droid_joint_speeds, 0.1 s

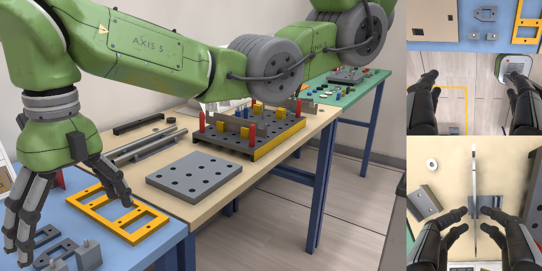R joints 44 24 35 31 145 110 10, 466 -573 940, 0 0 -100, 0 100 0, 22, tips 19 -19 147, 18 19 146, -18 19 147, -18 -19 147. L joints 66 -14 78 47 57 -144 81, 255 584 1053, 0 0 -100, 0 -100 0, 126, tips 18 74 147, 18 -74 147, -18 -74 147, -18 74 147. Torso joints 847. Base. Camera -111 759 1322, 58 -72 -38, -78 -63 -1

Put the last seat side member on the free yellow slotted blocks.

[-0.01, -0.04, 0.03, 0.03, -0.01, 0.02, 0.00, 0.82, 0.000, 0.000, 0.000, 0.000, 0.000, 0.000, 0.000, 0.000, 0.000, 0.000, 0.000, 0.000, 0.00, 0.00, 0.00, 0.00, 0.00, 0.00, 0.00, 0.00, 0.000, 0.000, 0.000, 0.000, 0.000, 0.000, 0.000, 0.000, 0.000, 0.000, 0.000, 0.000, 0.000, 0.000, 0.000, 0.00]
